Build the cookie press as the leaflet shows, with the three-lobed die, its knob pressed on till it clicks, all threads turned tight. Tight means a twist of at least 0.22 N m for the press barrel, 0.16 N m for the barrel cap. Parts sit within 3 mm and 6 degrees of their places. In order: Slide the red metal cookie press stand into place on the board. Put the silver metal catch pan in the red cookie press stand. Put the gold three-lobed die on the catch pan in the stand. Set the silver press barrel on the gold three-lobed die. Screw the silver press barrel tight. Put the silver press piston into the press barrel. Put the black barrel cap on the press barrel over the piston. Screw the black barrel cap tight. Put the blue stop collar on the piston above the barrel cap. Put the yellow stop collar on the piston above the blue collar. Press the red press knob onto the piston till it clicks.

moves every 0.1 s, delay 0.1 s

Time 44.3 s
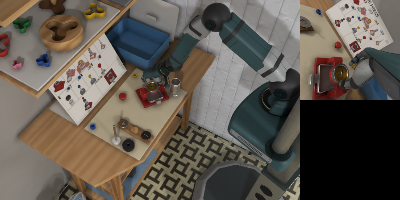C554 R497829521506598516406500535035t515512625i515581625m506543573e554696484

R499489500
hold
R500500500
hold
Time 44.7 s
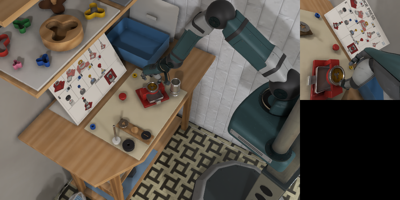C554 R497825520506599516406500535035t515513625i515581625m506544574e555694484

hold
Rt500497500i500503500m500500504
Rt500490501i502512501m499505522
Rt500481500i504520500m498527543
Rt500479498i505519499m498552545
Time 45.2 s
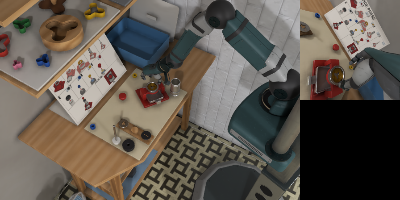C554 R497825520506599516406500535052t515503625i517593626m505548597e555694484

Rt500484498i504513498m499556529
Rm500536508
Rm500518500
hold
